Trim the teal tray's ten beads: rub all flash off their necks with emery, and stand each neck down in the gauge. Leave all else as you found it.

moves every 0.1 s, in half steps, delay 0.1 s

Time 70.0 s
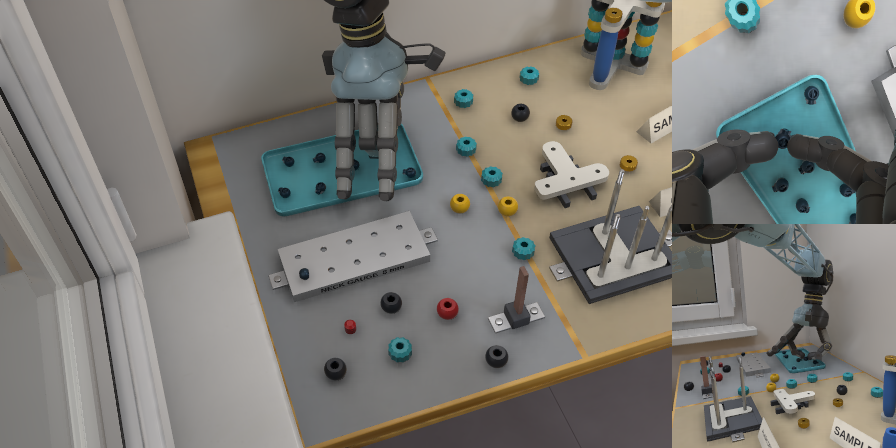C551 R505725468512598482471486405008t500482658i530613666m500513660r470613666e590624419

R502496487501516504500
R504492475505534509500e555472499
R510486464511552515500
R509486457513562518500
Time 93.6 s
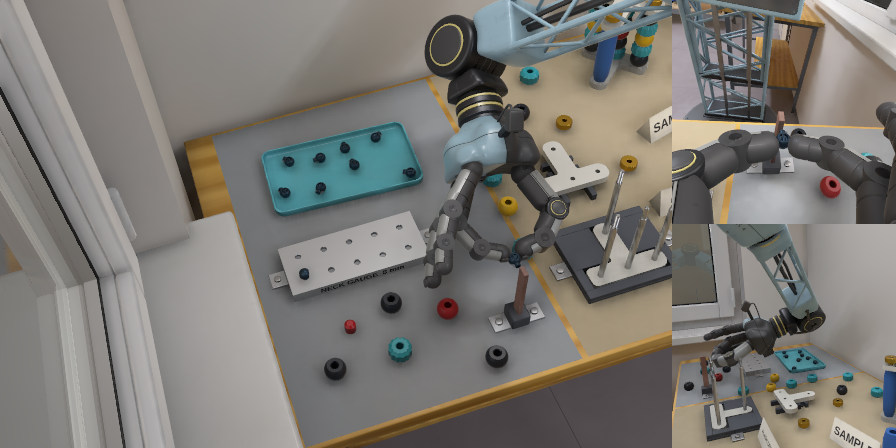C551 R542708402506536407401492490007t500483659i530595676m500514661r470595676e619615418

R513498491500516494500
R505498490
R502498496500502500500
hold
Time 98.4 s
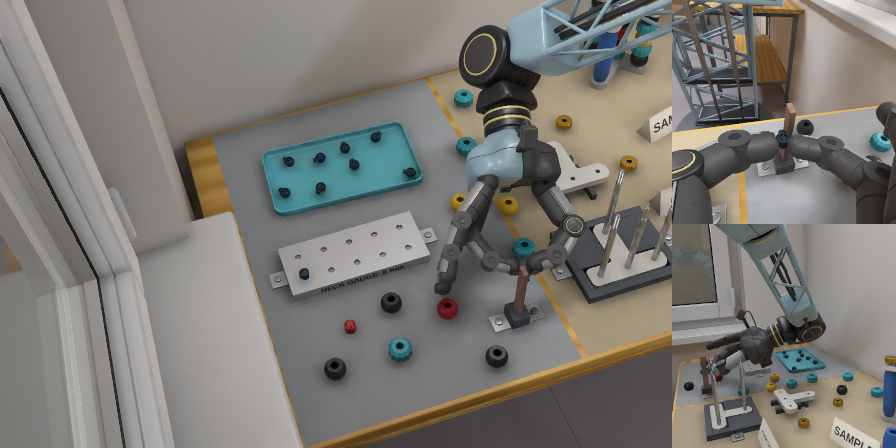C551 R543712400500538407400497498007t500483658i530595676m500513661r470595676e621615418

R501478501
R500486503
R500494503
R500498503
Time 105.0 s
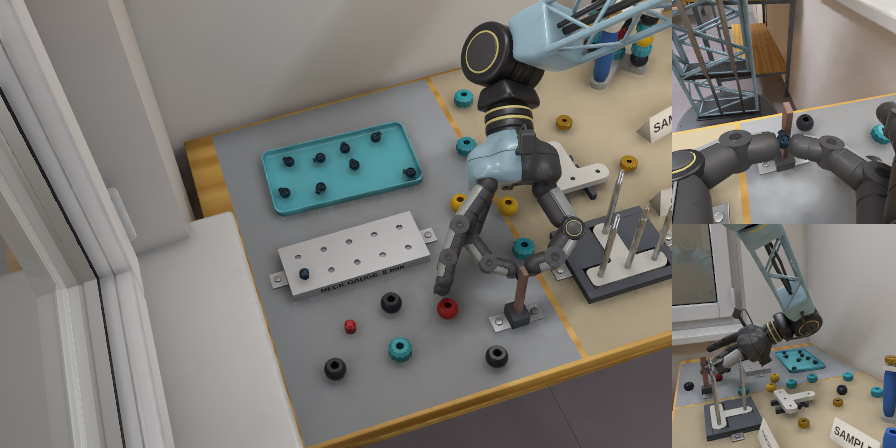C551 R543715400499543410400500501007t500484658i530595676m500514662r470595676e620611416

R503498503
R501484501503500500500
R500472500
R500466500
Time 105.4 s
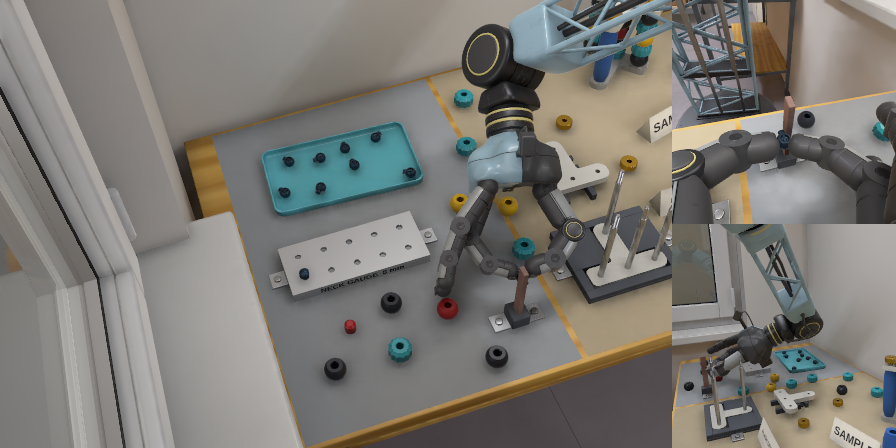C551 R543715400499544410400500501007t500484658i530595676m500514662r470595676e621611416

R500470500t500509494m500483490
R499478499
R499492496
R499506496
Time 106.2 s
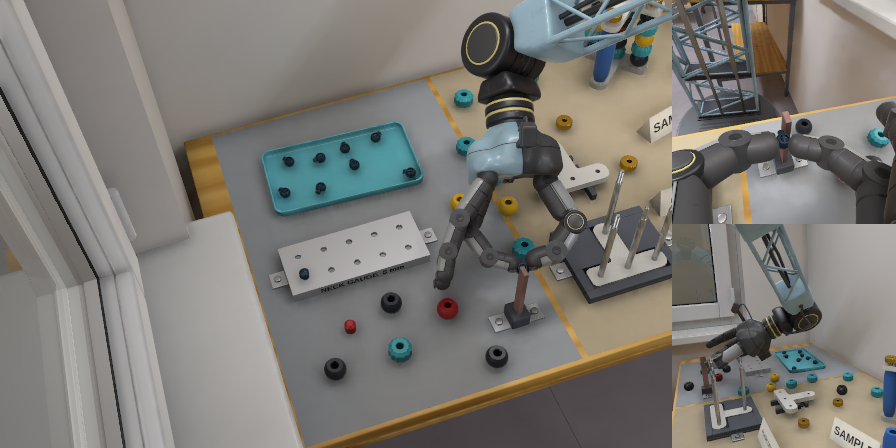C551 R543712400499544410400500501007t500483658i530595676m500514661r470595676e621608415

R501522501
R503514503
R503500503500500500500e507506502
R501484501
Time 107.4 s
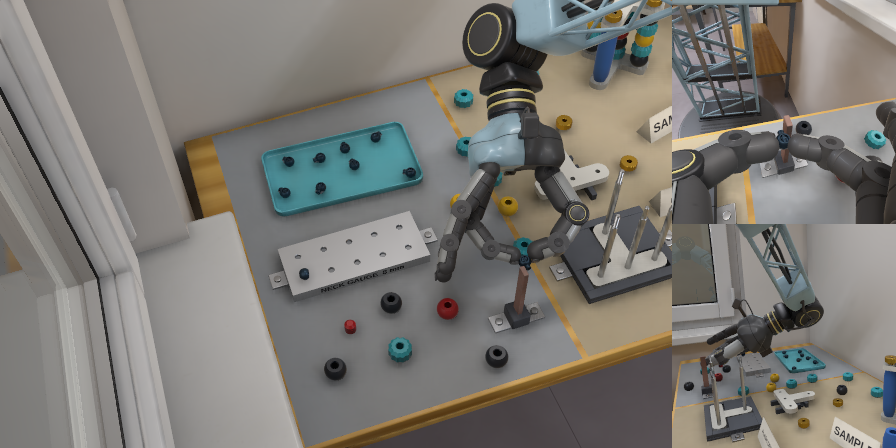C551 R543708401499544410400500501007t500483658i530595676m500514661r470595676e622607415

hold
hold
R501500499506492513500
R501502499511484525500
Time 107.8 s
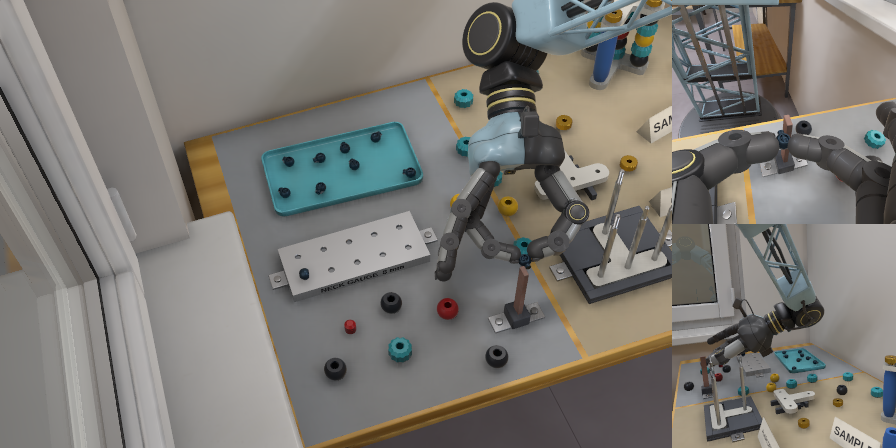C551 R543708401500545411400499500007t500483658i530595676m500514661r470595676e622607415

R503500497514480533500
R503502500515480535500
R504502502514482536500
R503502500511482539500
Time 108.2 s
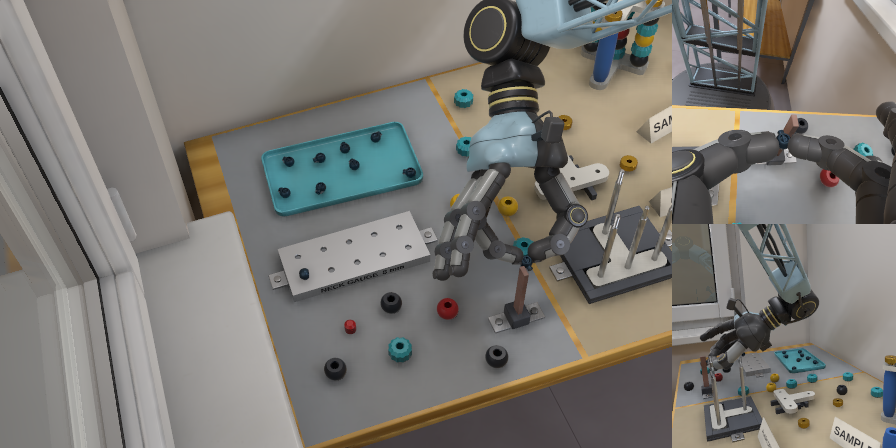C551 R544709401500555416405473483007t500483658i530595676m500514661r470595676e628606413

R506502500508484539500
R504502499507486537500
R503502500505486533500
R503502500503490527500
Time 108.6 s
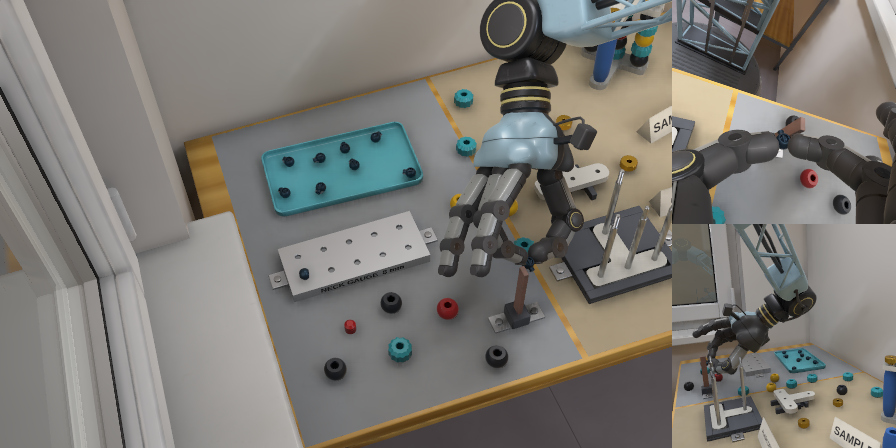C551 R545709401494558419417452471007t500483658i530595676m500514661r470595676e635608413

R503502500501494516500
hold
hold
hold
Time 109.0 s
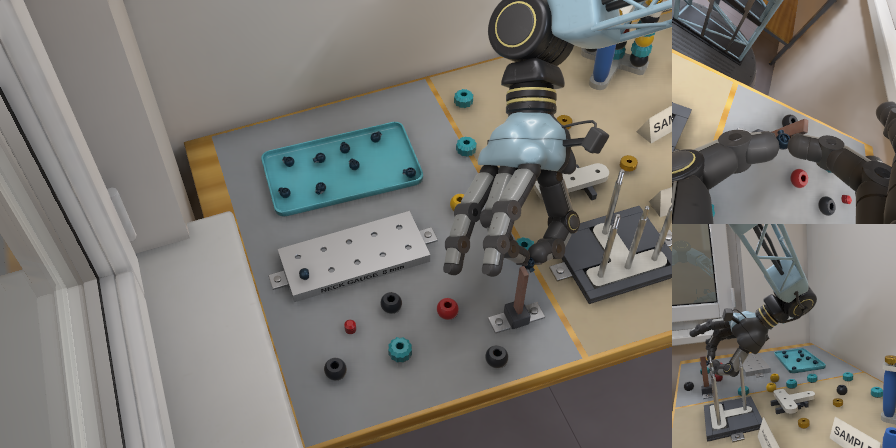C551 R545710401492558419424444468007t500483658i530595676m500514661r470595676e640611413

Rt500509495m500483489
hold
hold
R500498500499504493500
R499498499499508484500
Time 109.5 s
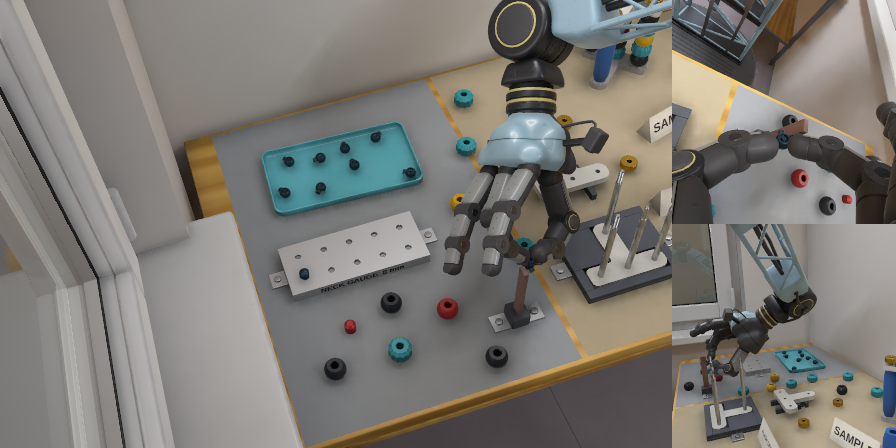C551 R545710401492558419423445468007t500483658i530595676m500513661r470595676e639610413

R497498500500508482500
R497498500498508480500
R497498500498508480500e480492502
R499498499498510480500
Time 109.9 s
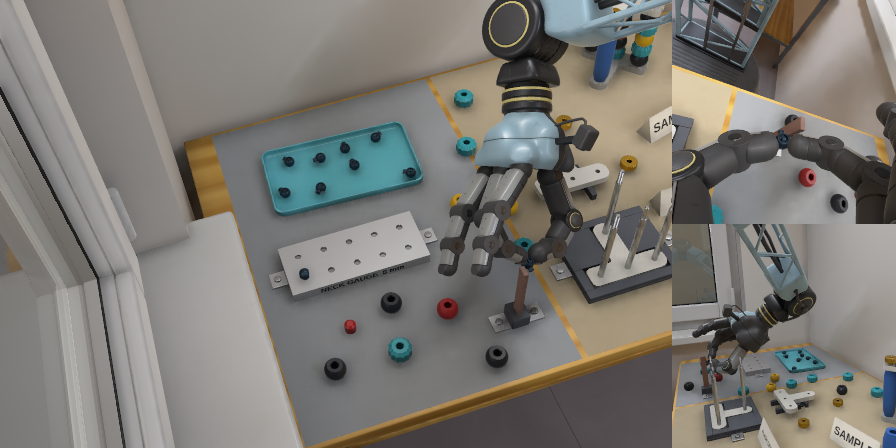C551 R545709401495558419414456474007t500483659i530595676m500513661r470595676e635607413

R499498499495510480500
R497498500495510480500
R499498501495510480500
R499498501495510480500
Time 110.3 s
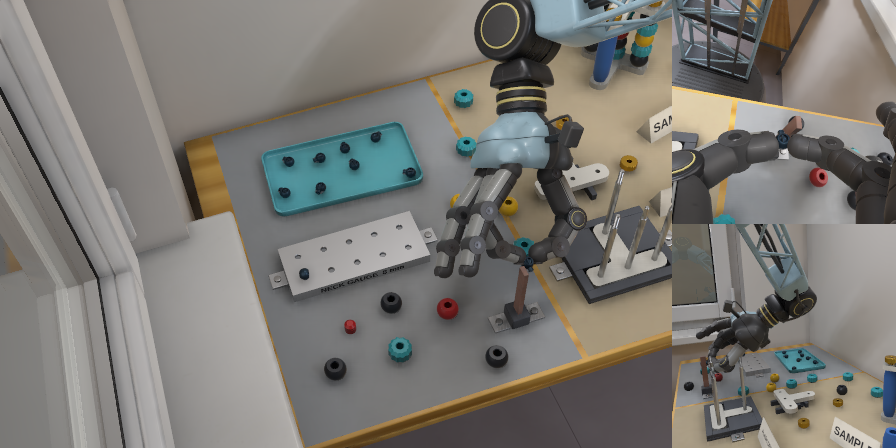C551 R544709401497556417407467481007t500483659i530595676m500513661r470595676e631606413

R499498501494510481500
R497498500494512481500
R499498499494512481500
R499498499492512483500
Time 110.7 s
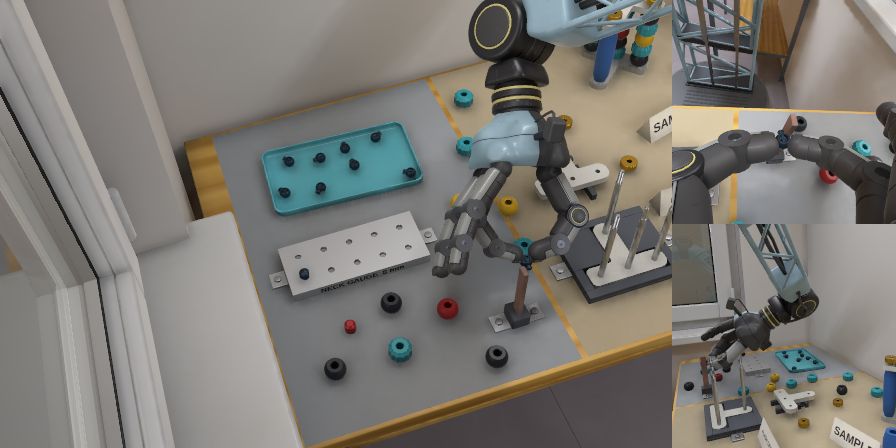C551 R544709401498553415402482491007t500483659i530595676m500513661r470595676e626605413

R499500501491512481500
R499500501491512481500
R497498500491512484500
R500498500494510487500
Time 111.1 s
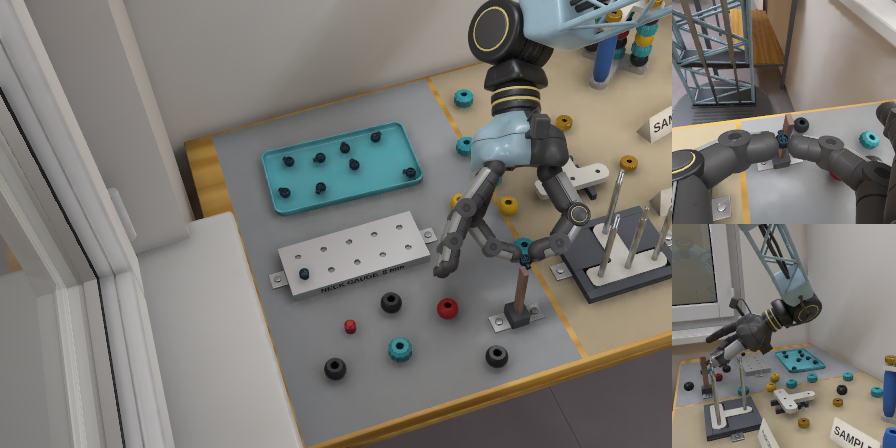C551 R543708401497548412400494500007t500483659i530595676m500513661r470595676e624605414

hold
hold
R500500500500500500500
hold
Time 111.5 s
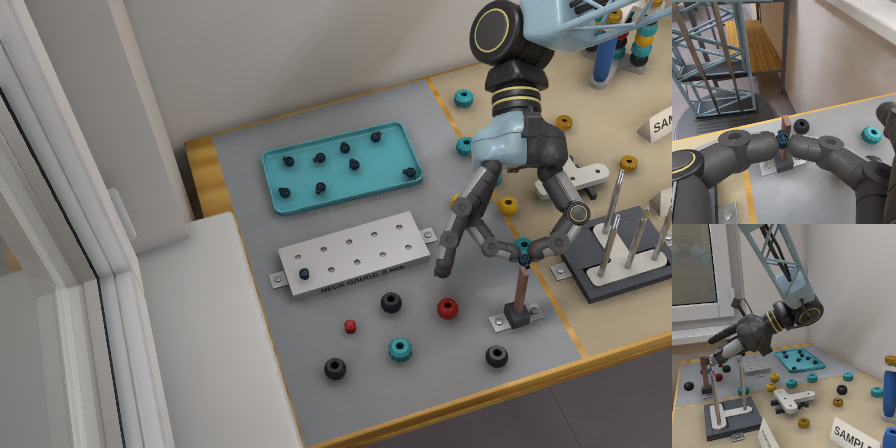C551 R543708401496546411400500504007t500483659i530595676m500513661r470595676e623605414

hold
R499500496500496500500
R498502491500494500500
R498506491500494500500
R499510493
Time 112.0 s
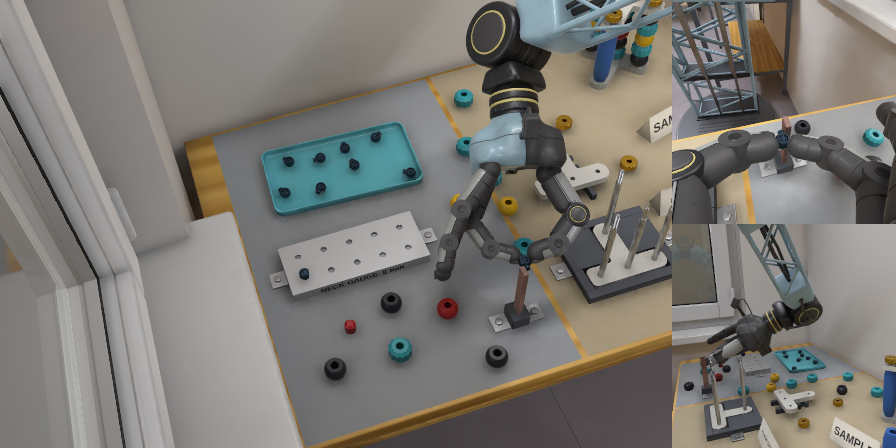C551 R543708400498546411400500502007t500483659i530595676m500513661r470595676e622605414

R499516496
R499524499
R499528499
R499528499
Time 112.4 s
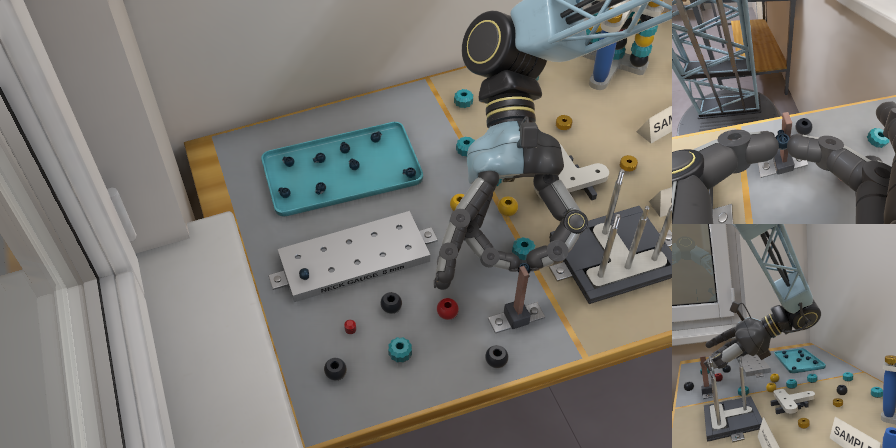C551 R543712400499546411400500501007t500483659i530595676m500513661r470595676e621608415

R500522500
R501514504
R501498504
R501484501
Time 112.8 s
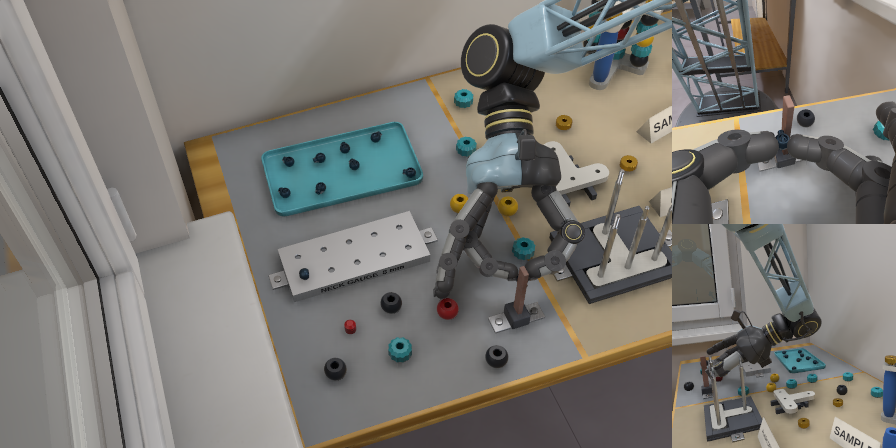C551 R543716400499546411400500501007t500483659i530595676m500513661r470595676e621611416

R501472499
R501466499
R500470500
R499478499
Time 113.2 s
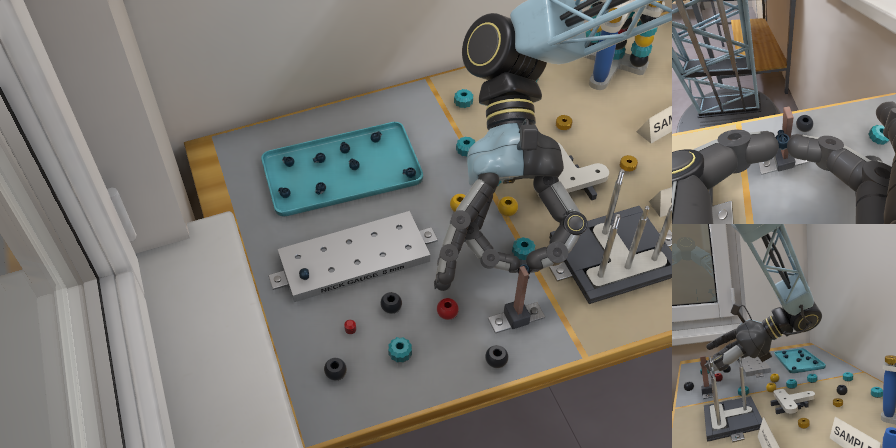C551 R543711400499546411400500501007t500483659i530595676m500513661r470595676e621607415

R497492497t500511494m500485491
R497506494
R499518496
R500526497
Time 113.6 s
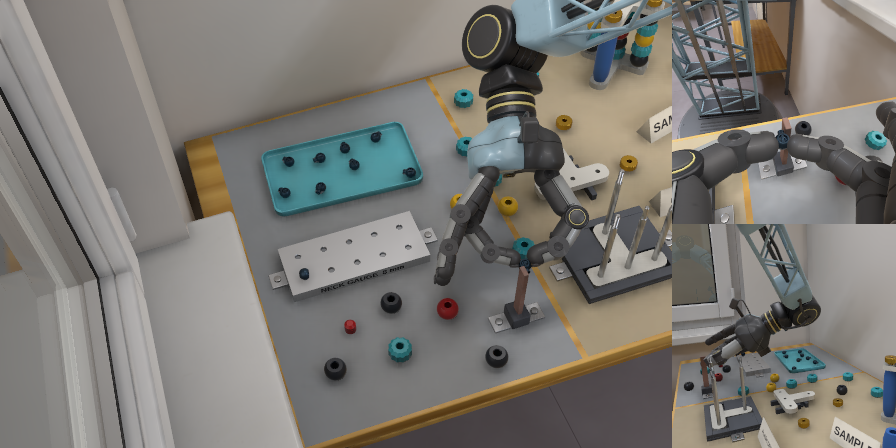C551 R543710400499546411400500501007t500483659i530595676m500513661r470595676e621606414

R500528497
R499528499
R500522500
R501514504
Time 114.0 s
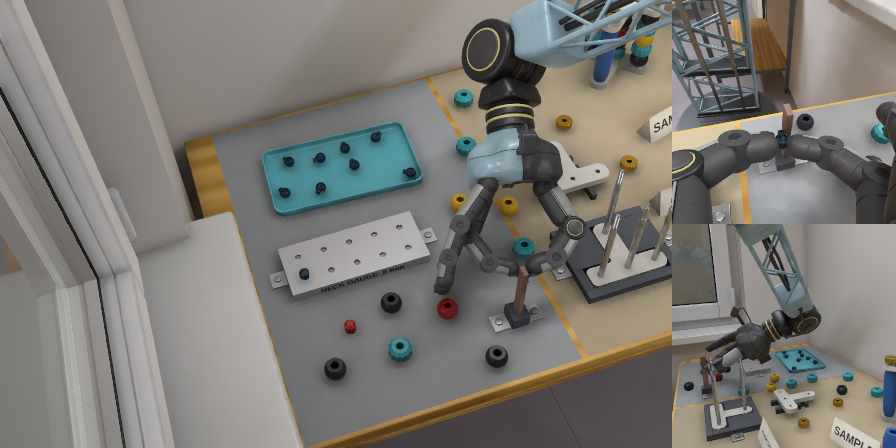C551 R543715400499546411400500501007t500483659i530595676m500513661r470595676e620610416

R501500504
R501486501
R501472499
R500466500
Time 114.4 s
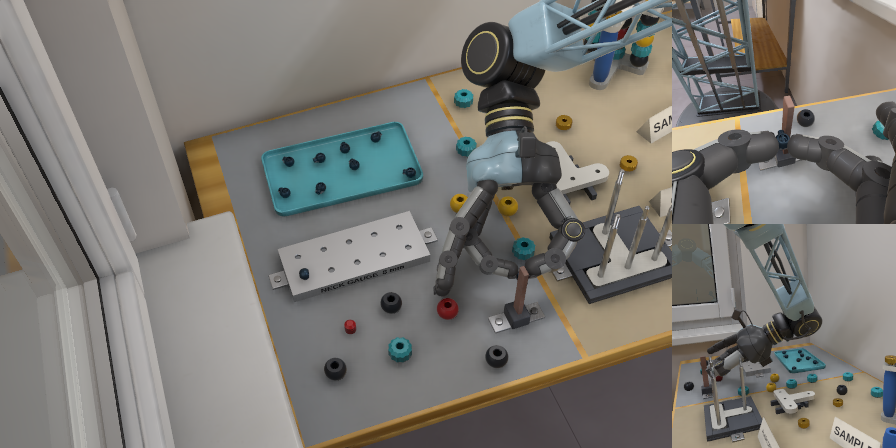C551 R543714400499546411400500501007t500483659i530595676m500513661r470595676e621608415

R499470499e509486492
R499478499
R500492497
R497504494
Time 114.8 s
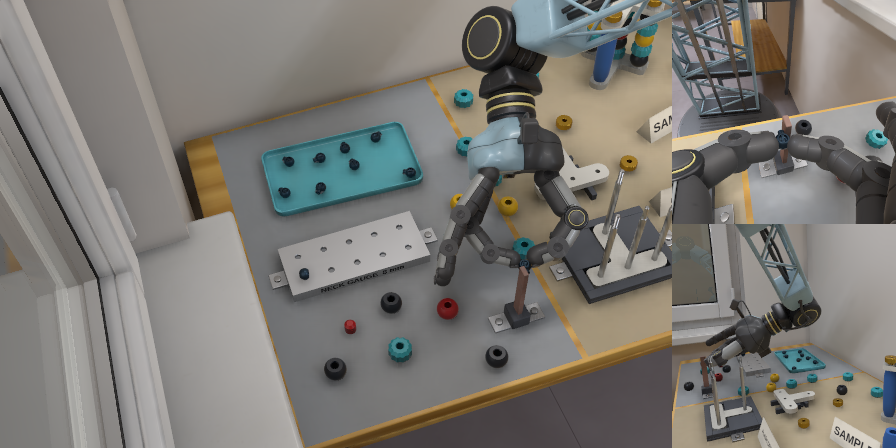C551 R543709400499546411400500501007t500483659i530595676m500513661r470595676e622606414

R499518496
R497526497
R497530497
R499530499
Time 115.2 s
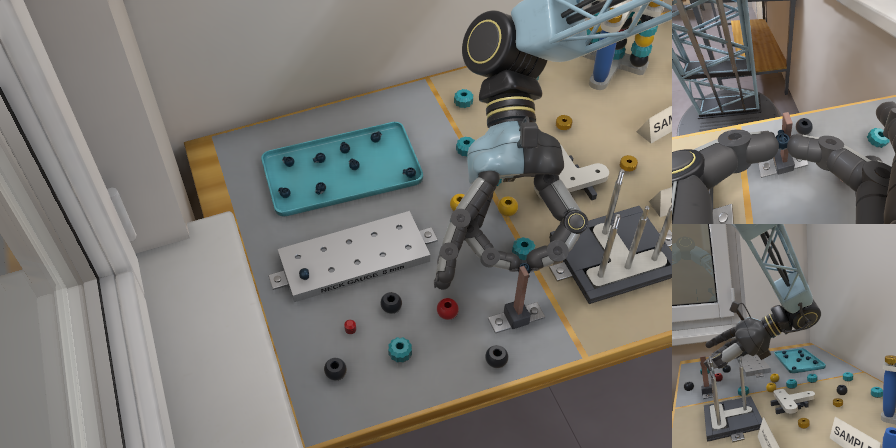C551 R543711400499546411400500501007t500483659i530595676m500513661r470595676e622608415

R500524500
R501514504
R501498504
R501484501
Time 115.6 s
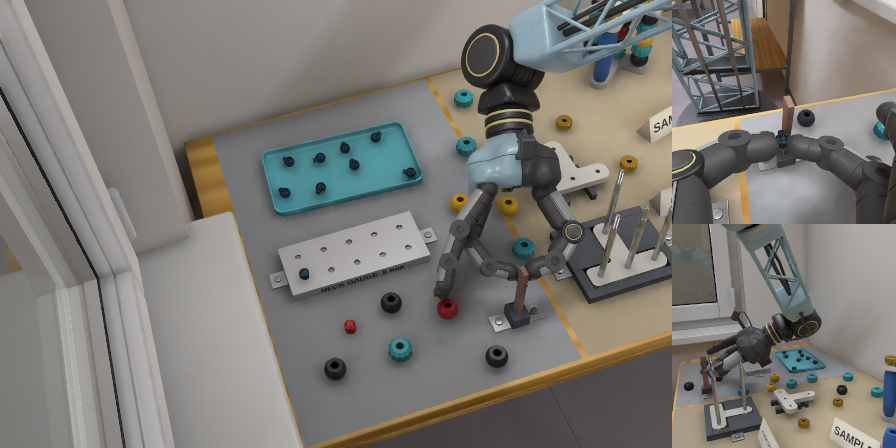C551 R543716400499546411400500501007t500483659i530595676m500513661r470595676e621611416

R501472499
R500468500
R500472500
R500480503
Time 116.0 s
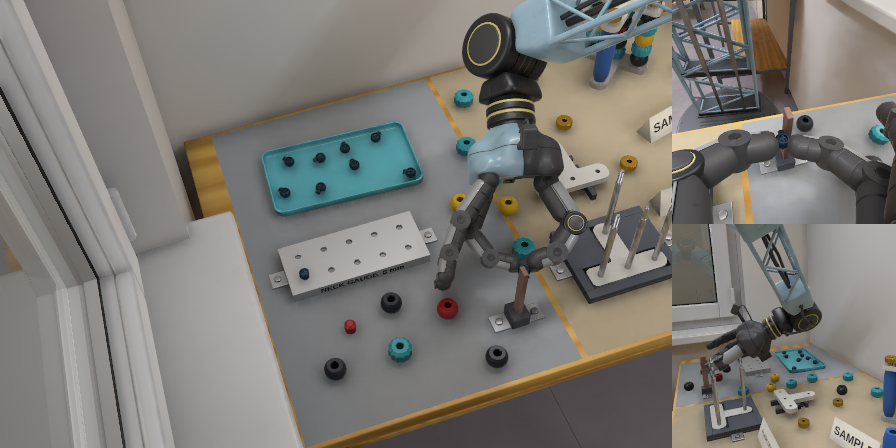C551 R543710400499546411400500501007t500483659i530595676m500513661r470595676e622607414

R501488504
R500494506
hold
R500498500
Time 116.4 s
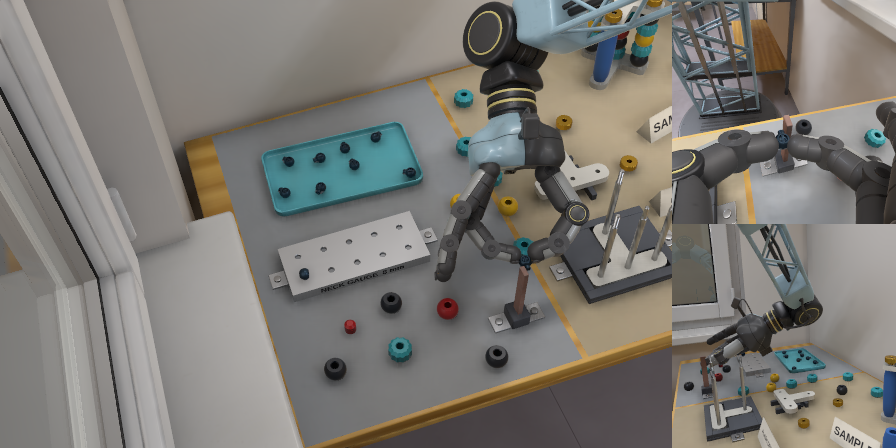C551 R543708401499546411400500501007t500483659i530595676m500513661r470595676e622606414

hold
hold
hold
R500502500505492512500
R501502499510484526500
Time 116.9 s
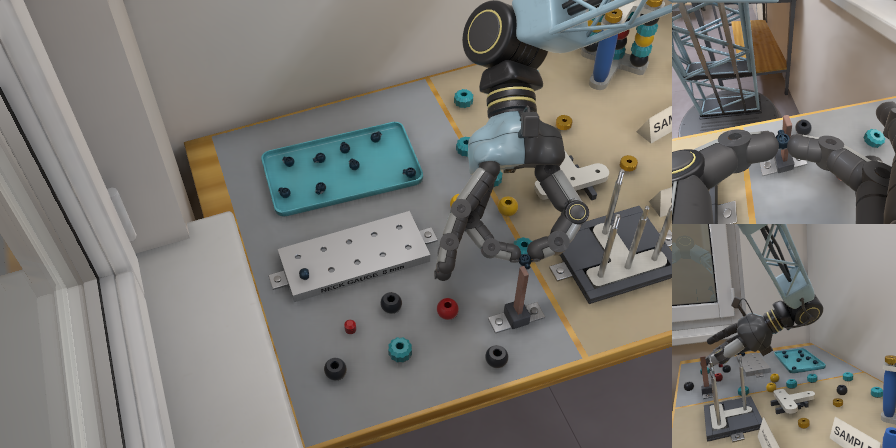C551 R543708401499546411400500501007t500483659i530595676m500513661r470595676e622606414

R504500499514480533500
R503502500514480536500t500511493m500485492
R503502500512482537500
R503502500511482536500
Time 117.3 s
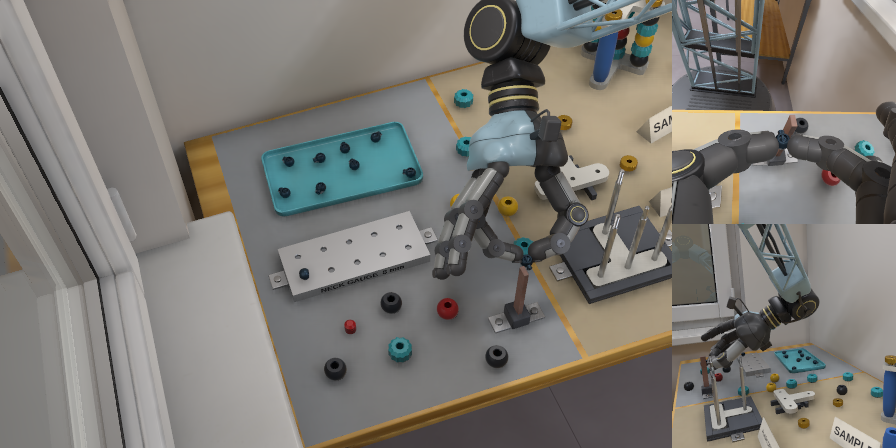C551 R544709401500554416404475484007t500483659i530595676m500513661r470595676e628605413

R506502500508482536500
R504504499505484536500
R504504502503488533500
R503502500501490528500
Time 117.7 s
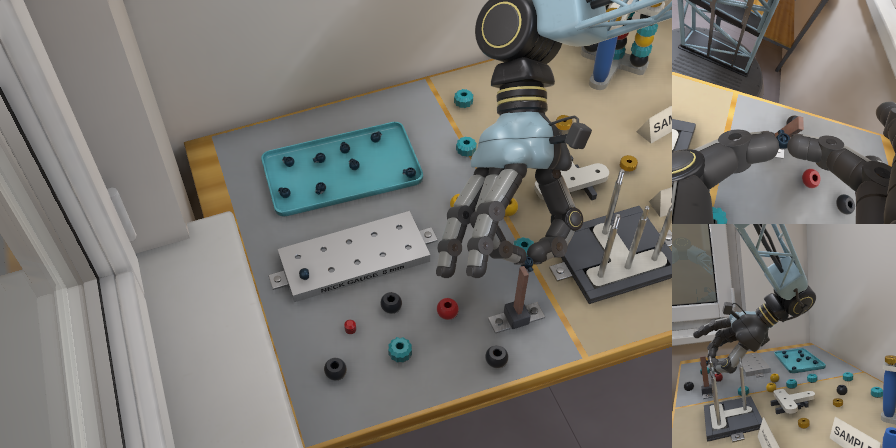C551 R545710401495558419417452471007t500483659i530595676m500513661r470595676e637609413

R501500499501494516500
R500500500500498506500
R500500500
hold
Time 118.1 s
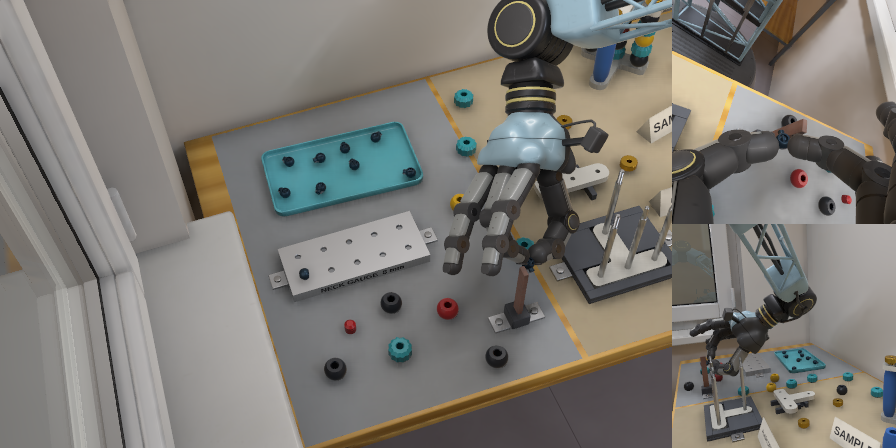C551 R545710401492558419423444468007t500483659i530595676m500513661r470595676e640611413

hold
hold
R498496507t500510493m500486492e503506503
R495490515500502500500m500487493
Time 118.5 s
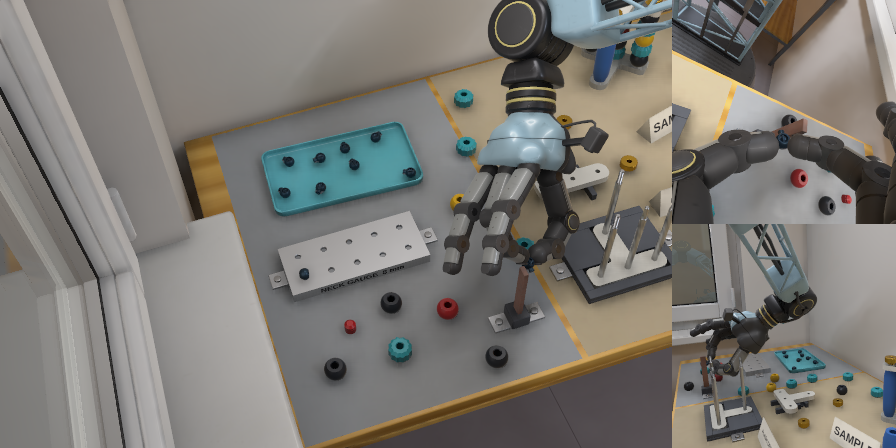C551 R545710401492558419423444468007t500483659i530595676m500513661r470595676e640611413

R489482524504512499500t500509494
R479478527509524498500
R470484527515546492500m500488493
R462498524522566488500e546438456
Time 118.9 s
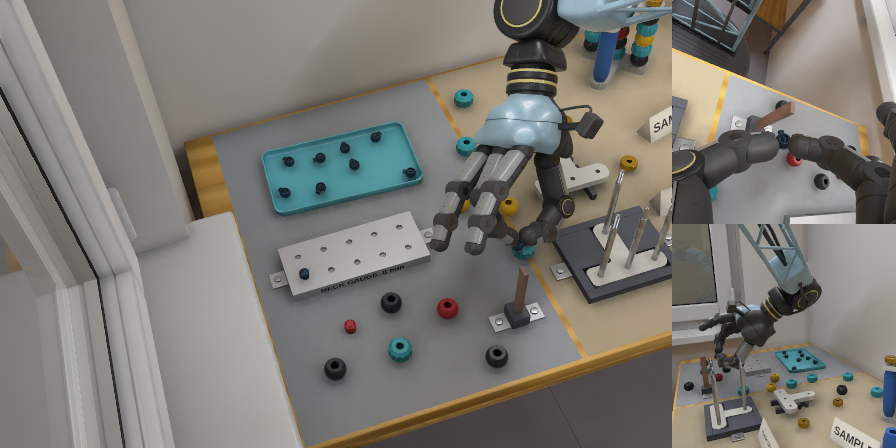C551 R540706407479563425417448480007t500483658i530595676m500514661r470595676e642605410

R459502521525576486500e544426447
R456502520523578484500
R455504522522576483500
R457504518518570481500
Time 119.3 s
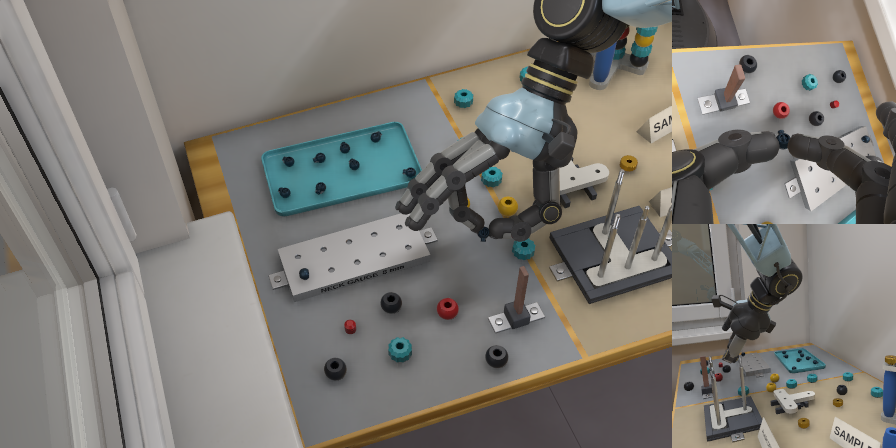C551 R530707413455577455411460521007t500483658i530595676m500514661r470595676e645587399

R459504518515566478500
R459504518514564477500
R462502515511556479500
R468502513508548485500e414442456
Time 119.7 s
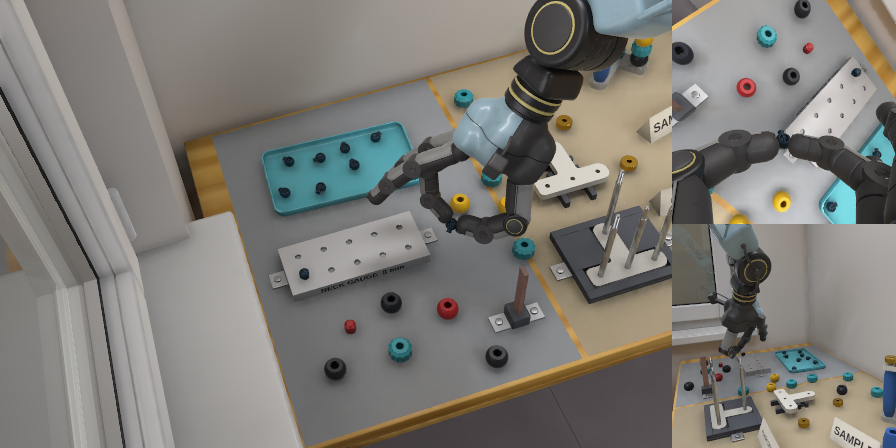C551 R522708417454587484423470556007t500483658i530595676m500514661r470595676e627568388

R473504511506542486500e424458464
R471504510505540485500e418462463
R470502508504540483500e411464461
R470504508502540485500e413470463
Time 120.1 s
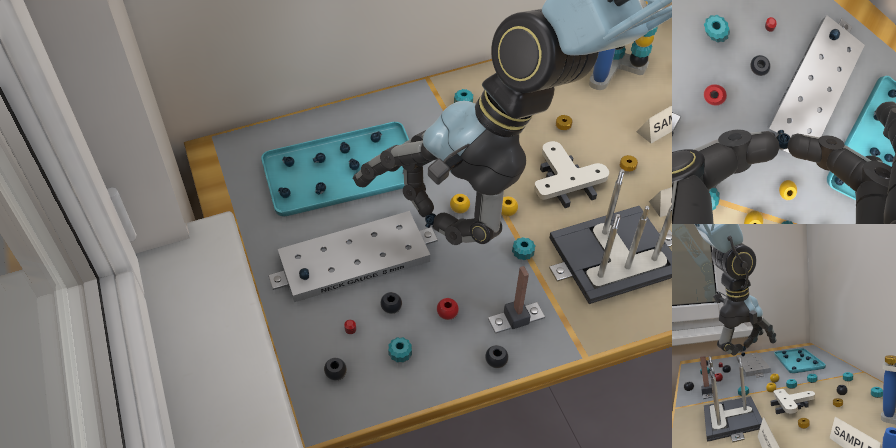C551 R516709420461592499441476577007t500483658i530595676m500514661r470595676e610561381

R471504507502540487500e414476464
R473504506502538487500e414480464
R473506506502538487500e415484466
R471506507501540489500e417492467
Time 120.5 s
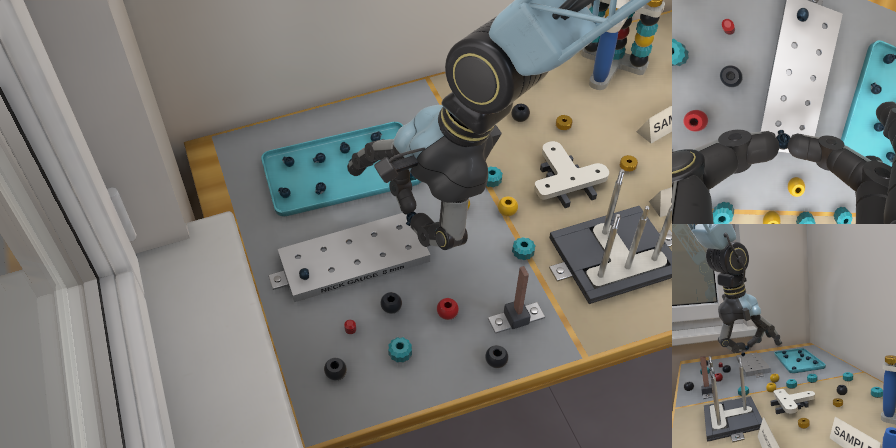C551 R511710421469595508461480590007t500483658i530595676m500514661r470595676e597558376

R470508506498544489500e418498469
R467508503498548489500e422502473
R467510503498548489500e427508479
R466512504499550490500e429514484
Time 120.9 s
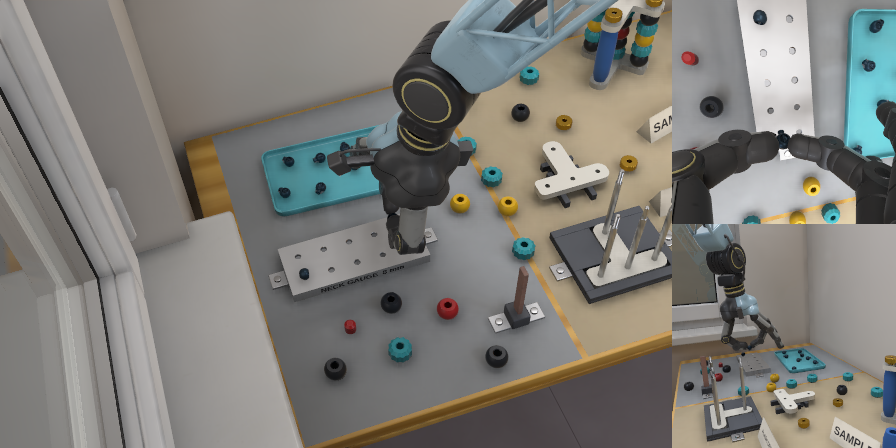C551 R504712423481597514491484598007t500483658i530595676m500514661r470595676e581557370

R464514502499552490500e423516481
R463514501498554491500
R462514499496556493500
R456518499495568491500
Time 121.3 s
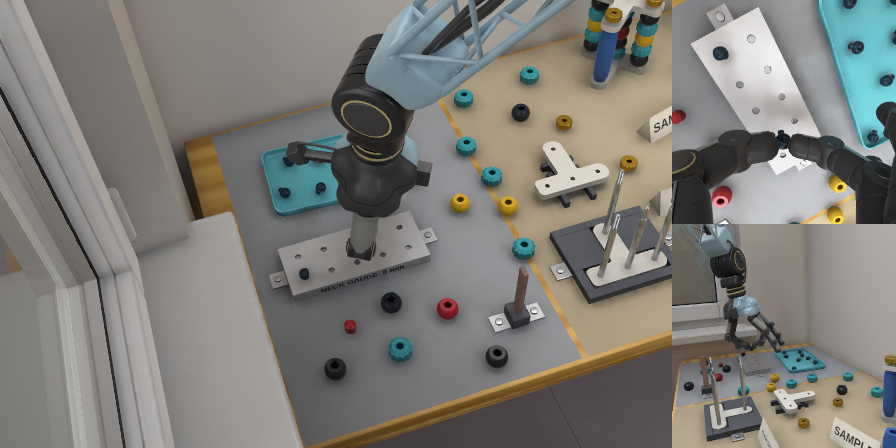C551 R496716423495598516534486593007t500483658i530595676m500514661r470595676e562562366

R446522500493580490500
R442524501492584491500
R446524503490582492500e430556506
R462524502493560495500
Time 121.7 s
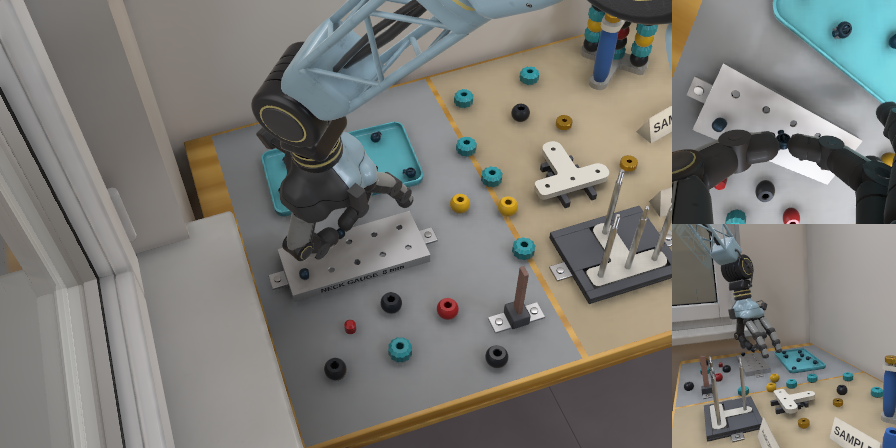C551 R486720423508599510576488564007t500483658i530595676m500514661r470595676e547569364

R477526502496536498500
R492518500500516500500
R497506500
hold
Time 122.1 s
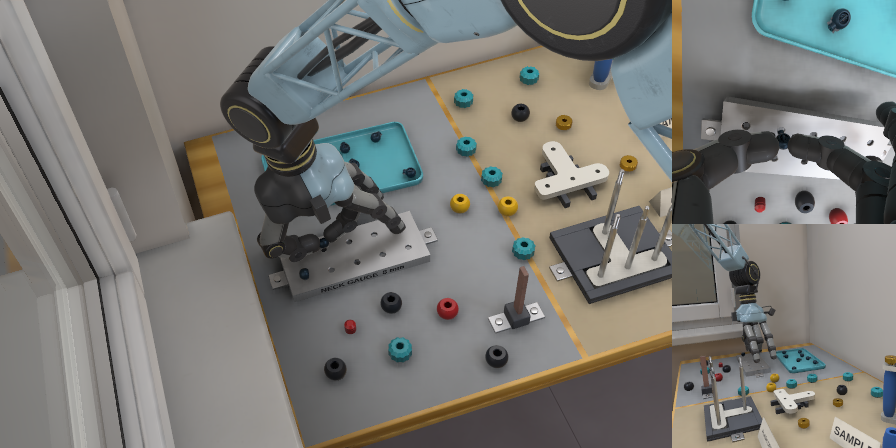C551 R482724423511599505589488544007t500483658i530595676m500514661r470595676e539577366

hold
R501506501
R503510500
R503508500496500498500
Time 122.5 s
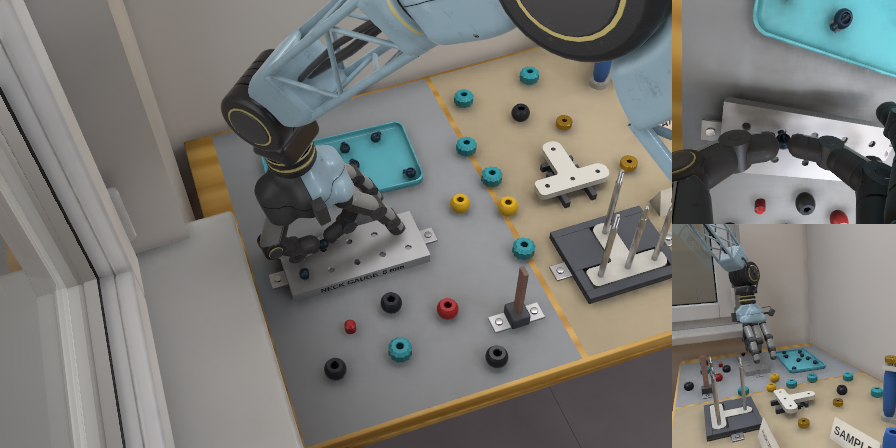C551 R482725423511599505589488544007t500483658i530595676m500514661r470595676e539577366

R500504500489502497500
R499502501486502494500
R500502503483502491500
R500502503481502491500t500507495
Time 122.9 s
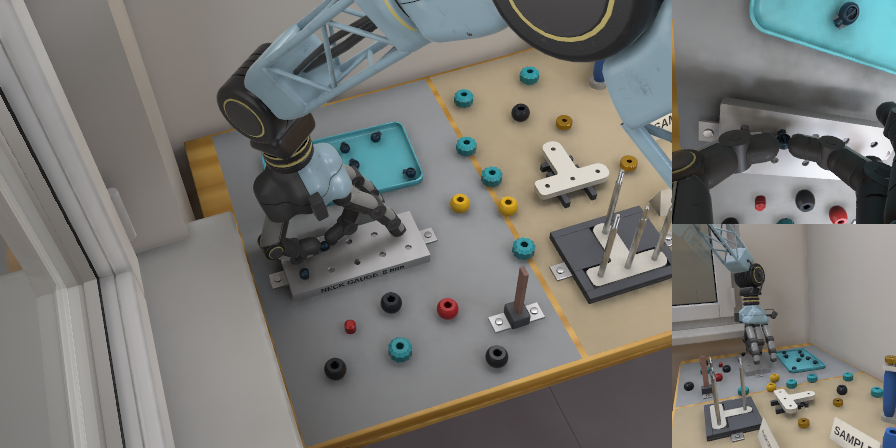C551 R482726423516599496589488545007t500483658i530595676m500514661r470595676e539582371

R498504504482504492500
R498502504482504492500
R497500503482502492500
R497502503481502491500
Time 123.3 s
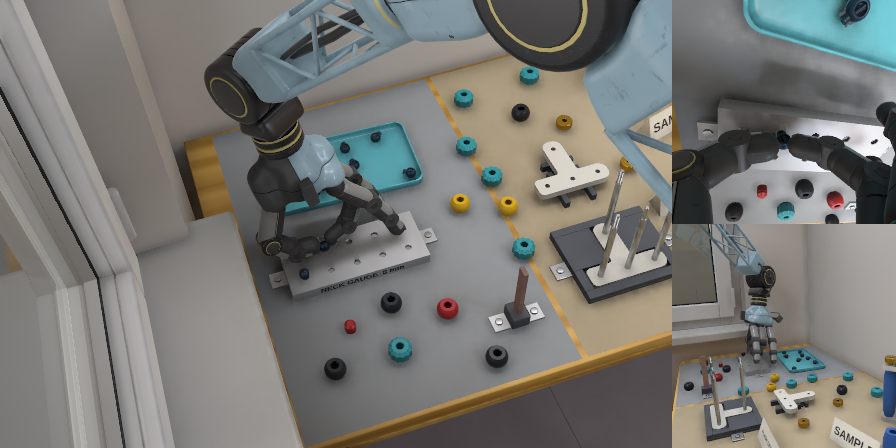C551 R482726424521597484589488544007t500483658i530595676m500514661r470595676e538588376

R497502503481502491500
R496504504481502491500
R497504503482502492500
R499502501488502495500
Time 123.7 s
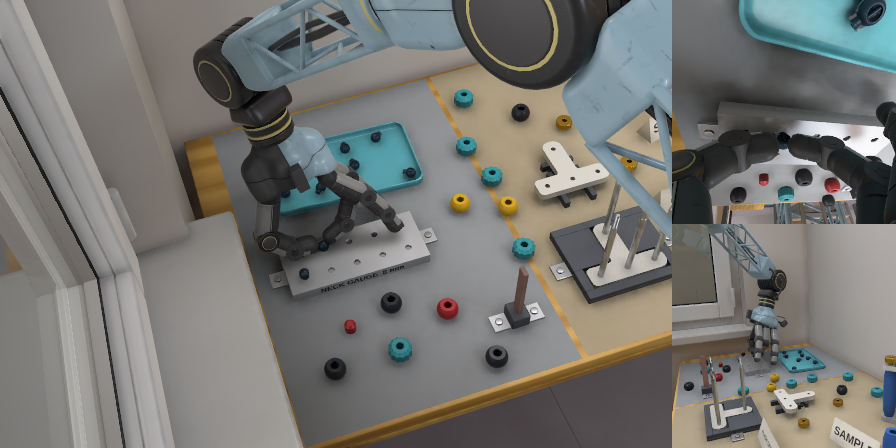C551 R481726424528591469589488544008t500483658i530595676m500514661r470595676e535600383

hold
hold
Rt500506497m500490495
Rt500502499m500496498
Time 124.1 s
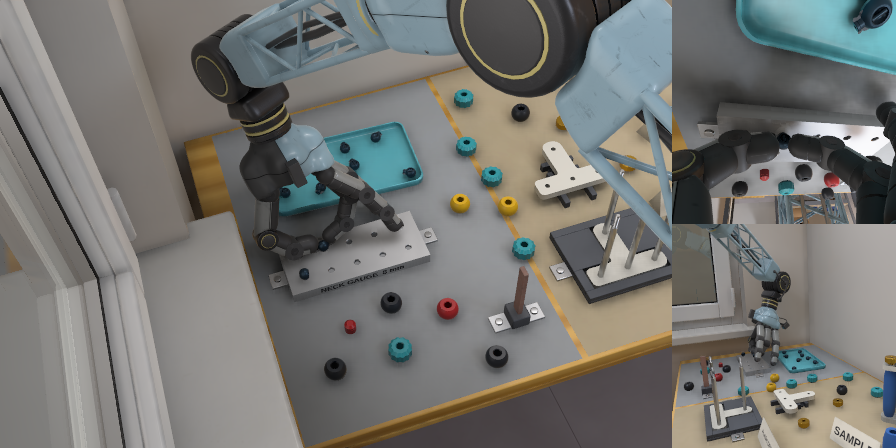C551 R481726424528590467589488544008t500483658i530595676m500514661r470595676e535601384

Rt500499500m500501500
hold
Rt500498500
Rm500502500
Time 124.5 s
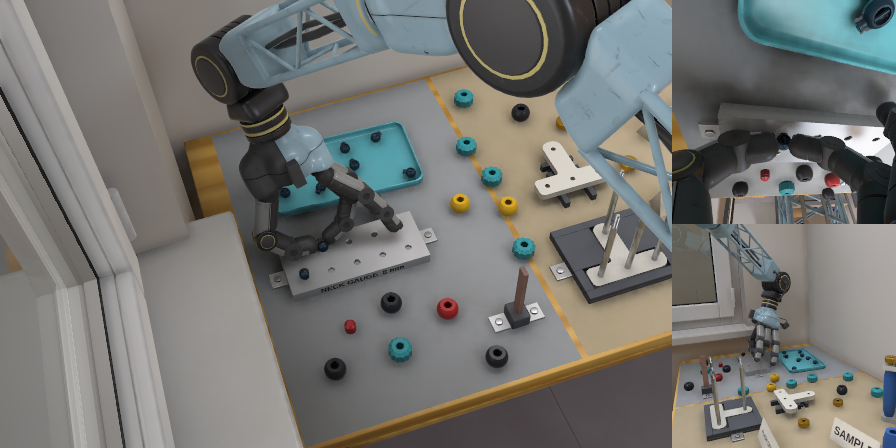C551 R481727424528590467589488544009t500483658i530595676m500515661r470595676e535601384

Rt500496500m500504500
Rt500498500
Ri500511495r500511494
Ri500517491m500501499r500517491
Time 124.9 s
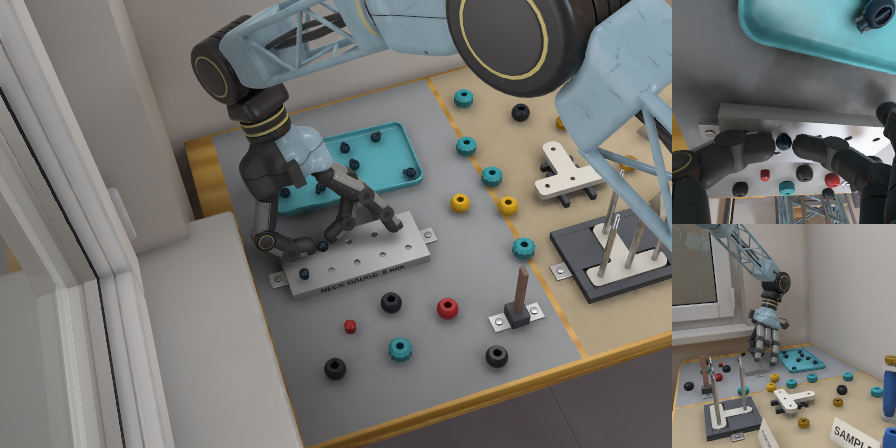C551 R481727424528590467589488544015t500480658i530596675m500518661r470596675e535601384

Ri500517490m500499499r500517491
Ri500516489r500519488
R501498501i500514490r500514490
R501488501r500510492
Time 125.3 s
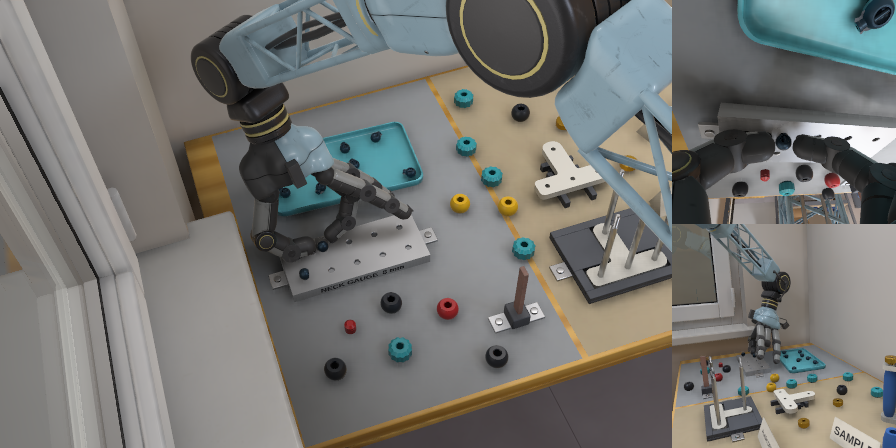C551 R481727424528590467589488544015t500480658i530615664m500518660r470617664e535601384

R500480500i500507495r500505496
R500476500
R500480500r500502498
R500488500i500501499
